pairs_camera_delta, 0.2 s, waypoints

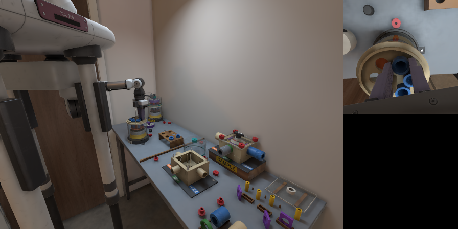R -203 18 1034, 3 95 30, 68 21 -70, 28. Base. Camera 491, -2 -95 -31

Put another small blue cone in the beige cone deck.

position x=+0 y=+0 z=+0 grip=+15
